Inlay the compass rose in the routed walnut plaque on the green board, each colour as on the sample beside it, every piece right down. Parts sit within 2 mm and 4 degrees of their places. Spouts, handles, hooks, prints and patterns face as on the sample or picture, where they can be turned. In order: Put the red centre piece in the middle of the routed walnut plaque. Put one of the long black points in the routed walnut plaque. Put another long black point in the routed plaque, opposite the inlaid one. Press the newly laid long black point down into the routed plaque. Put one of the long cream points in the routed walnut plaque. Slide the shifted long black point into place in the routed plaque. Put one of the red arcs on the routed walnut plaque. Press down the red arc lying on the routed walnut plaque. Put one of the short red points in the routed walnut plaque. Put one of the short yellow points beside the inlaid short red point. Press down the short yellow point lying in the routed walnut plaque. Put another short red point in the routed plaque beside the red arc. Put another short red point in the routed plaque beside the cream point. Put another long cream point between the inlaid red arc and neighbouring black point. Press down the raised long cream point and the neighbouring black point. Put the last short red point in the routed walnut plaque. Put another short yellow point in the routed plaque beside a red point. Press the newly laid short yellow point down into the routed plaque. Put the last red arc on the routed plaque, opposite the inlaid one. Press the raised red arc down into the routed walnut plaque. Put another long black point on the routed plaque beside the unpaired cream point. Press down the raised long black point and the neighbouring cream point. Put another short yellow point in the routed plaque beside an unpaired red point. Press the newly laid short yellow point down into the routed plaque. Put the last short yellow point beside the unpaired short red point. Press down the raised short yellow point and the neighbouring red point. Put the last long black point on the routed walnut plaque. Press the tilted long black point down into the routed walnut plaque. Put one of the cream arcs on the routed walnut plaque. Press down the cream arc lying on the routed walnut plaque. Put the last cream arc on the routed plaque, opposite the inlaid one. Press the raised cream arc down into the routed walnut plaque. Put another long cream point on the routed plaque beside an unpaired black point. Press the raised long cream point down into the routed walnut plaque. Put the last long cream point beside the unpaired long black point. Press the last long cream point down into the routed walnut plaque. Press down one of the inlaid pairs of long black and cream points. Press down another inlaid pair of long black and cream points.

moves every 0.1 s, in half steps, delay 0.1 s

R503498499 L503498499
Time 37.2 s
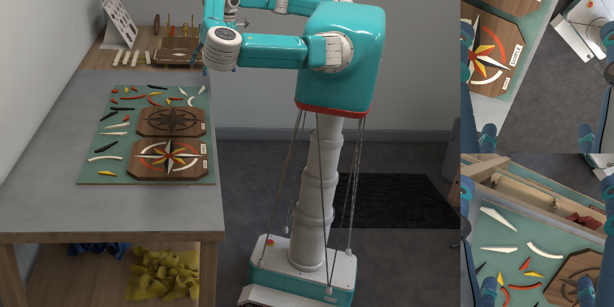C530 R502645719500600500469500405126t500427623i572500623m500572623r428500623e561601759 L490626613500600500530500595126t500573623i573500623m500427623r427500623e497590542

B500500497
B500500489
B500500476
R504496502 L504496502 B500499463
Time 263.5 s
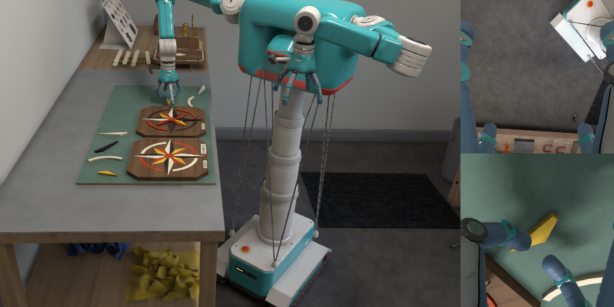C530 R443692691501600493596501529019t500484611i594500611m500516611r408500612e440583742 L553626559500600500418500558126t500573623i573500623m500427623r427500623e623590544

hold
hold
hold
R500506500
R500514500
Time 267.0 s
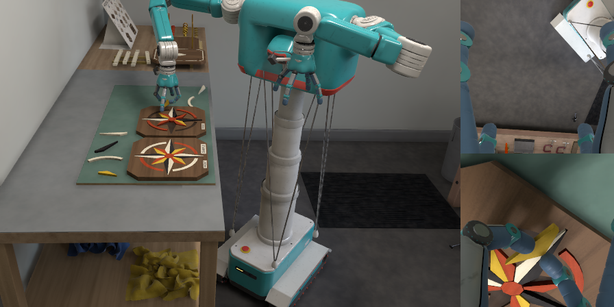C530 R444686664498600497599502484011t500488611i588500615m500513611r412500615e432593725 L554626559499600500418500558126t500573623i573500623m500427623r427500623e623590544

R505498427502538501500
R505498424502536501500
R505498427503536499500
R504496433503532499500
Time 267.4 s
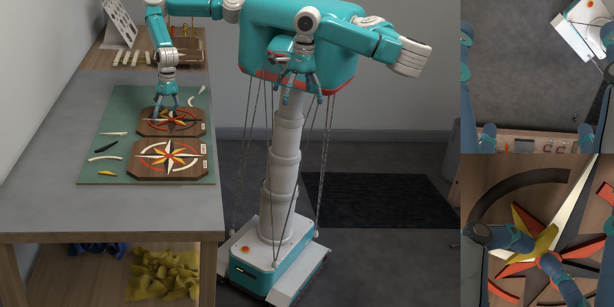C530 R445686648496600500590503457011t500488611i586500617m500513611r414500616e429601710 L553626559499600500418500558126t500573623i573500623m500427623r427500623e623590544

R504498444502528501500
R503500459502520501500
R503502472500514500500
R501508485500508500500
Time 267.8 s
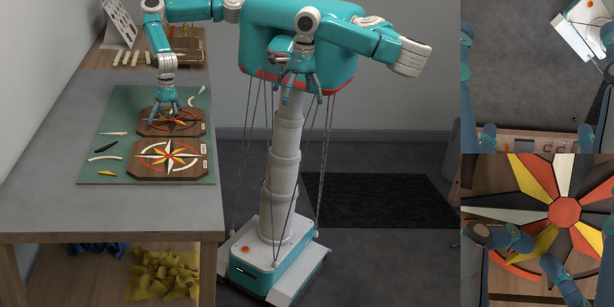C530 R446687635497600503579504439011t500488611i586500617m500513611r414500616e429605698 L553626559500600500418500558126t500573623i573500623m500427623r427500623e623590544

R501512494500504500500
R501510498
hold
R501498503
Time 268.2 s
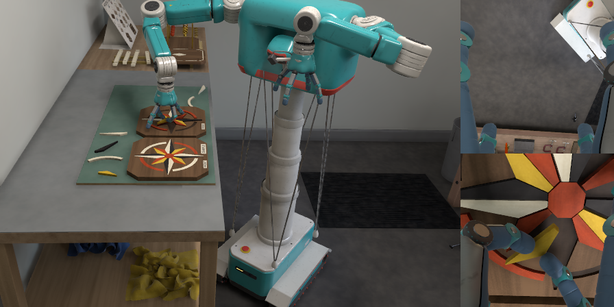C530 R446689632497600503576504435011t500488611i586500617m500513611r414500616e430608695 L553626559500600500418500558126t500573623i573500623m500427623r427500623e623590544

hold
hold
hold
R502502501
R501508503
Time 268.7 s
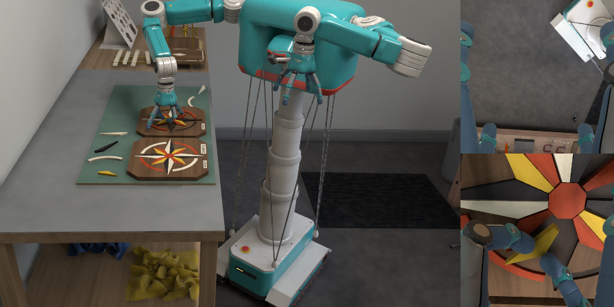C530 R446689633497600503576504436011t500488611i586500617m500513611r414500616e430608695 L553626559500600500418500558126t500573623i573500623m500427623r427500623e623590544

R501508503
R502506501
R502504501
hold
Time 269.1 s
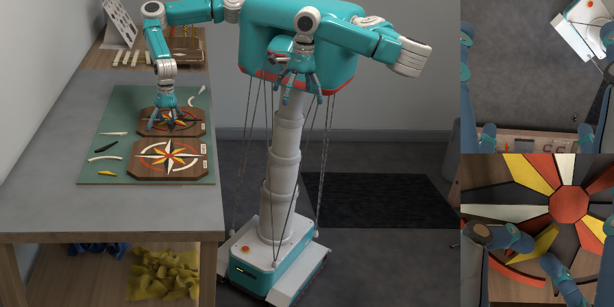C530 R446691633497600503576504436011t500488611i586500617m500513611r414500616e430609695 L553626559500600500418500558126t500573623i573500623m500427623r427500623e623590544

R501500503
R500498504
R500498504
R500498504
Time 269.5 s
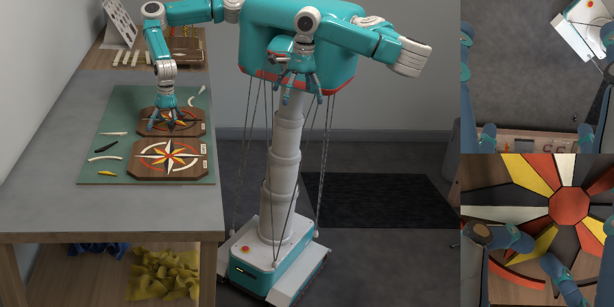C530 R446692633498600503576504436011t500488611i586500617m500512611r414500616e430609695 L553626559500600500418500558126t500573623i573500623m500427623r427500623e623590544

hold
R501500503
R501504503
R502506501
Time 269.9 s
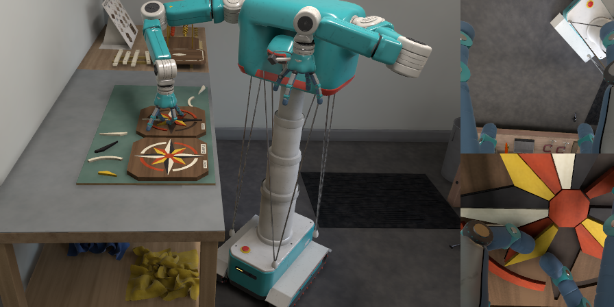C530 R446692633498600503576504435011t500488611i586500617m500512611r414500616e430609696 L554626559500600500418500558126t500573623i573500623m500427623r427500623e623590544

hold
R501504503
R501504503499500502500
hold
hold
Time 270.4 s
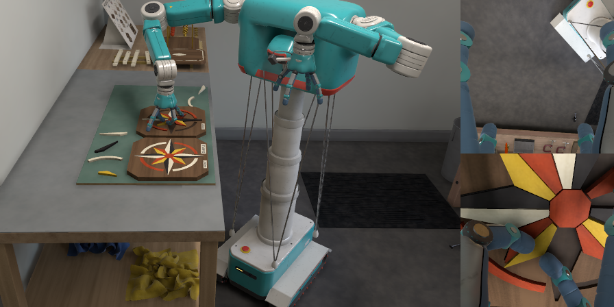C530 R446692633497600503576504435011t500488611i587500616m500512611r414500616e430609695 L554626559499600500418500558126t500573623i573500623m500427623r427500623e623590544

hold
hold
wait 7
R501502503
R501500503t500503497i502500498m500497499r501500501
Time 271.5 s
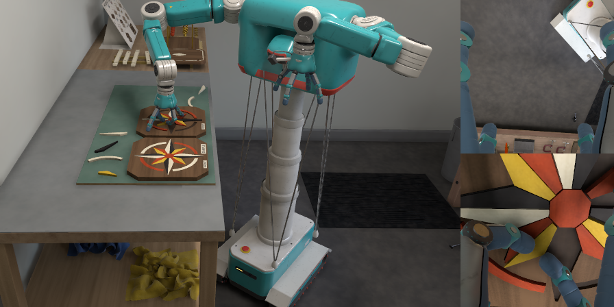C530 R446692633497600503576504435011t500488611i587500616m500512611r414500616e430609695 L554626559499600500418500558126t500573623i573500623m500427623r427500623e623590544

R502500505
hold
R502502505t500502499m500496498r499500499
R500504504r498500499
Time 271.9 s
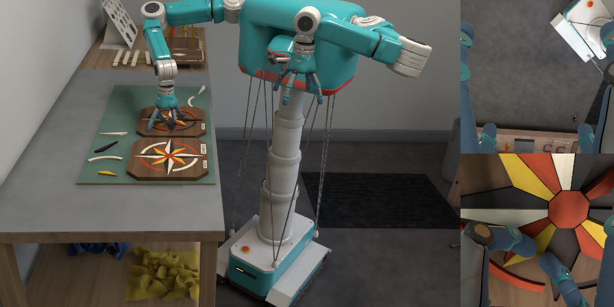C530 R446692633497600503576504435008t500490609i587500616m500511611r414500617e430609695 L554626559500600500418500558126t500573623i573500623m500427623r427500623e623590544

hold
Rr500500499
Rr499500499
Rr500500499
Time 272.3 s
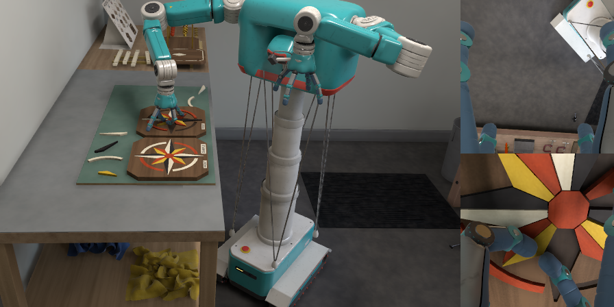C530 R446692633498600503576504436008t500490609i587500616m500511611r413500615e430609695 L554626559499600500418500558126t500573623i573500623m500427623r427500623e623590544

Rr503500502
Rr503500502
Rt500501500
hold
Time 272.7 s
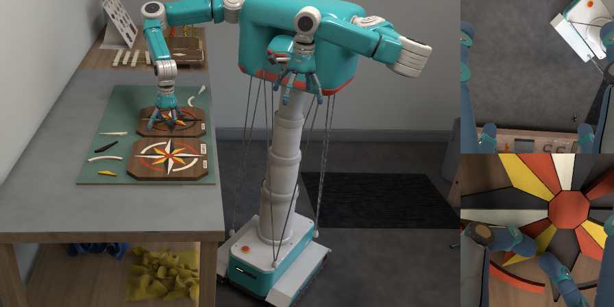C530 R446692633498600504576504436008t500490609i587500616m500511611r413500616e430609695 L554626559499600500418500558126t500573623i573500623m500427623r427500623e623590544

hold
Rm500497498
hold
Rm500496498
hold
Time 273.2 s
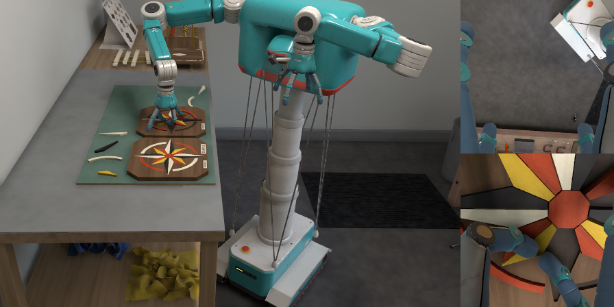C530 R446692633498600503576504436006t500491609i587500616m500511610r413500616e430609695 L554626559499600500418500558126t500573623i573500623m500427623r427500623e623590544

hold
hold
hold
hold
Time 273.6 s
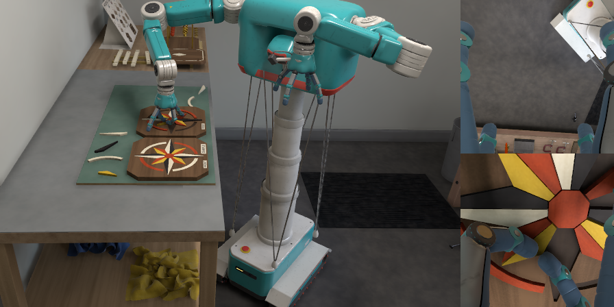C530 R446692633498600503576504436006t500491609i587500616m500511611r414500616e430609695 L554626559499600500418500558126t500573623i573500623m500427623r427500623e623590544

Rm500497498
hold
hold
hold
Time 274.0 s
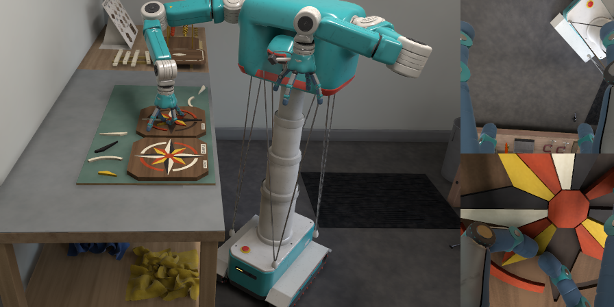C530 R446692633498600503576504436006t500491609i587500616m500511611r414500616e430609695 L554626559499600500418500558126t500573623i573500623m500427623r427500623e623590544

hold
hold
hold
hold
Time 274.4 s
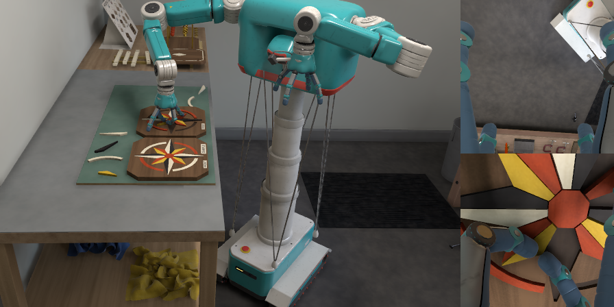C530 R446692633498600503576504436006t500491609i587500616m500511611r414500616e430609695 L554626559499600500418500558126t500573623i573500623m500427623r427500623e623590544

hold
hold
Ri502500499
Rr501500500
Rt500497501i505500496m500500499r496500497
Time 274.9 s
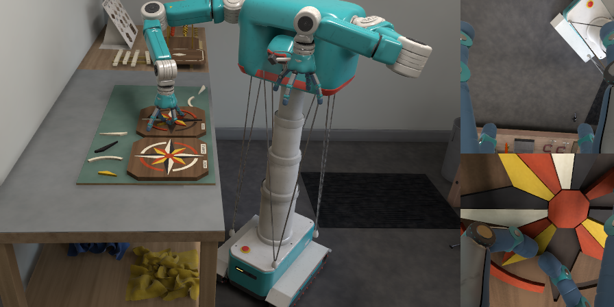C530 R446692633498600503576504436006t500491609i588500616m500511611r414500616e430609695 L554626559499600500418500558126t500573623i573500623m500427623r427500623e623590544

Rt500495501m500503500
Rt500495502m500503501r495500496
Ri502500498m500503501r493500495
Ri503500497
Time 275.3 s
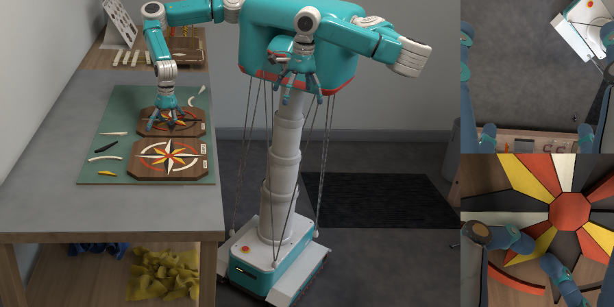C530 R446693634497600503576504435012t500487611i592500612m500513611r410500613e430609696 L553626559500600500418500558126t500573623i573500623m500427623r427500623e623590544

R502492501t500492501i504500496m500506500r496500497
R501482503t500491500e498486499
R507474508505500494500t500494500i502500498
R517468520514500485500t500499500i501500500r498500498
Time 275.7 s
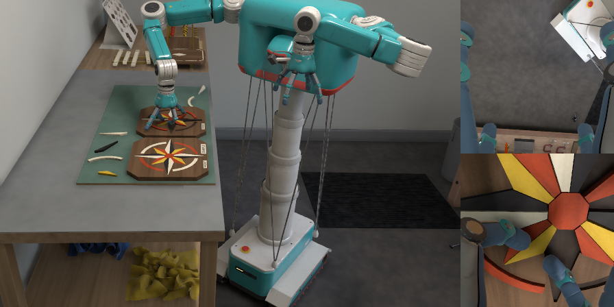C530 R446691634497600503576504435023t500481611i596500609m500517611r405500609e430608696 L553626559500600500418500558126t500573623i573500623m500427623r427500623e623590544

R522468527521500481500
R524470528524502479500
R525470526526502475500
R523470525526500475500r498500498
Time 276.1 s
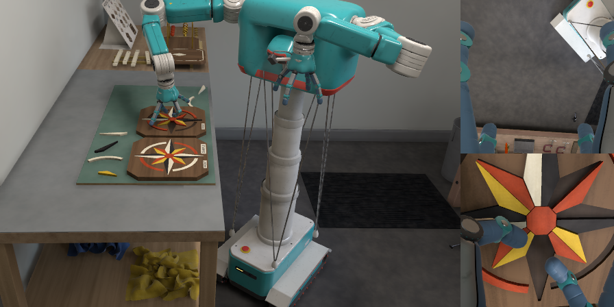C530 R451685639510598517576503435026t500480611i597500608m500519611r405500610e430605695 L553626559500600500418500558126t500573623i573500623m500427623r427500623e623590544

R518472522525500477500
R515472519525500477500
R513474513526500475500
R511476510526500475500
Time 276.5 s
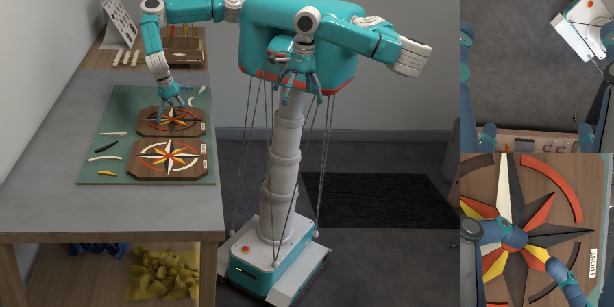C530 R455679645528589536577502436026t500480611i596500608m500519611r405500610e430605692 L553626559500600500418500558126t500573623i573500623m500427623r427500623e623590544

R505480507522502478500
R501488503521502481500
R500498500513500487500
R500504500
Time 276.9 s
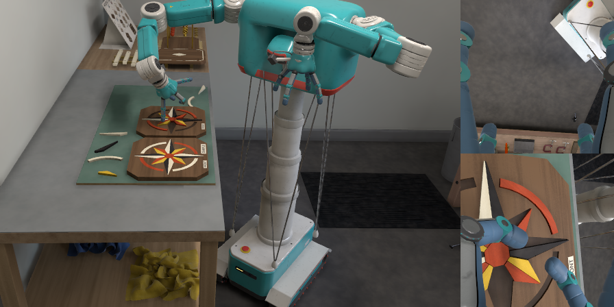C530 R457675646543575550576500435026t500480611i596500608m500519611r405500610e431608687 L553626559500600500418500558126t500573623i573500623m500427623r427500623e623590544

R501510503503500499500
R502514505503500499500
R504516506503500499500
R505522507504500496500e504510491
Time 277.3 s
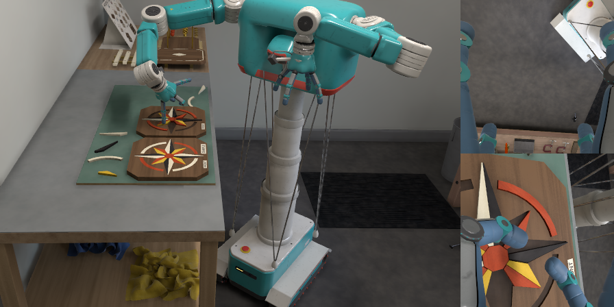C530 R457676646545572553576500435026t500480611i596500608m500519611r405500610e432610685 L554626559499600500418500558126t500573623i573500623m500427623r427500623e623590544

R505524507
hold
Rr497500497
hold
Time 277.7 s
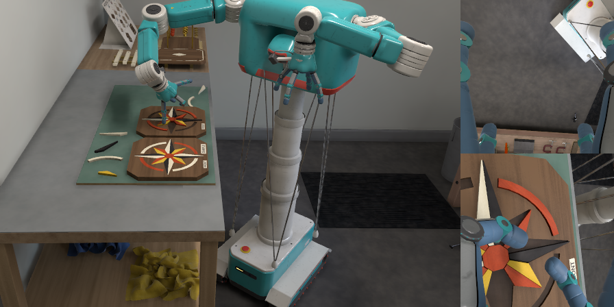C530 R457677646543575551576500435026t500480611i596500608m500519611r406500610e432609686 L554626559499600500418500558126t500573623i573500623m500427623r427500623e623590544

hold
R502510505509498491500r496500496
R498496504508498493500r495500495
R499480502501498498500
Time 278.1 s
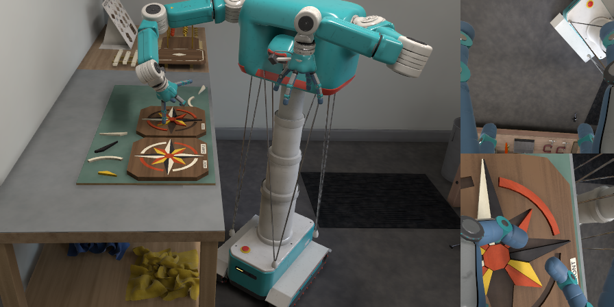C530 R457677646543575550576500435026t500480611i596500608m500519611r406500611e432609686 L554626559499600500418500558126t500573623i573500623m500427623r427500623e623590544

R502466501489498508500r495500494
R503456504480500517500r497500497
R504454504477500520500r498500498
R503452504474500521500
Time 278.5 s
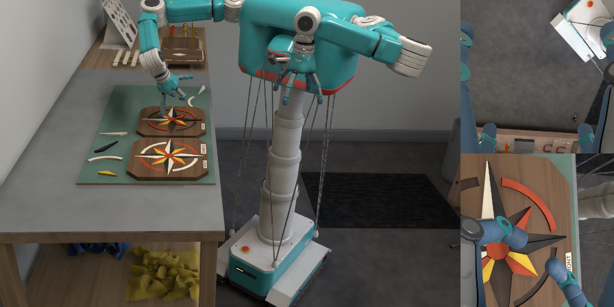C530 R457670646535583542576500436026t500480611i596500608m500519611r405500610e430604691 L554626559499600500418500558126t500573623i573500623m500427623r427500623e623590544

R501454503474500521500r498500498
R504454502476500521500r498500498
R505454503476500521500
R503454504473500522500r498500498
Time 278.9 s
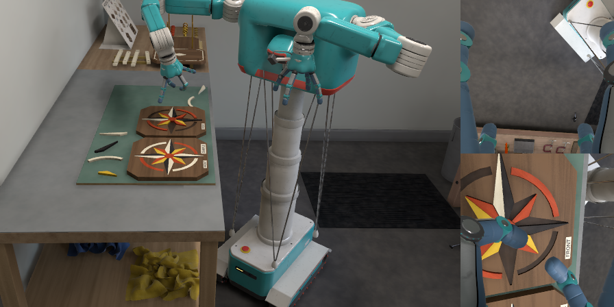C530 R457661646520595525577500436026t500480611i596500608m500519611r406500611e429595700 L553626559500600500418500558126t500573623i573500623m500427623r427500623e623590544

R501454503473500522500
R503456504474500521500r498500498
R503460504478500518500
R503470504485500513500r498500498
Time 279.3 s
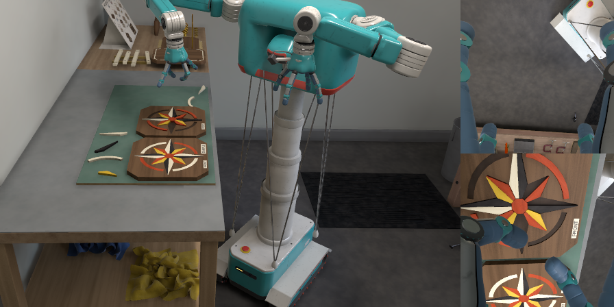C530 R457651646504600505577500436026t500480611i596500608m500519611r407500611e430587710 L554626559500600500418500558126t500573623i573500623m500427623r427500623e623590544

R502486501493500505500r498500498
R500496500499500502500r498500498
Rr498500498
Rr498500498
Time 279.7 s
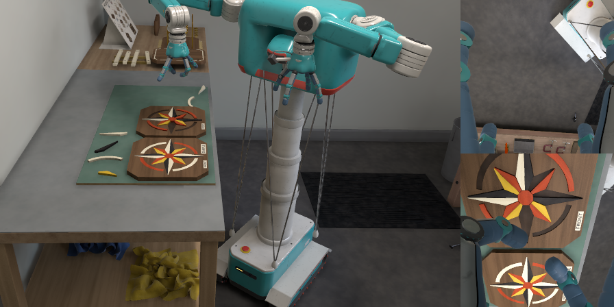C530 R457649646500600500577500436026t500480611i596500608m500519611r408500612e430585713 L553626559500600500418500558126t500573623i573500623m500427623r427500623e623590544

Rr498500498
R501498503
hold
R501498503
hold
R501498503
hold
R502500501
R502508501e500516500 L502508501e498516499
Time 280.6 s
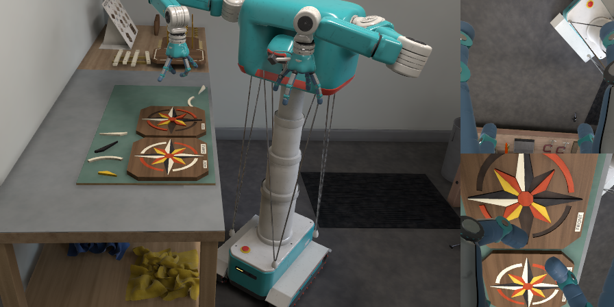C530 R457649646500600500577500436026t500480611i596500608m500519611r410500614e430585713 L554626559500600500418500558126t500573623i573500623m500427623r427500623e623590544

R502522501e498540504 L502524501e496534498
R501536503e496562503 L499538502e497548501
R500548500e496570500 L499546502e496554498
R500548500e497562501 L501546503e499552497
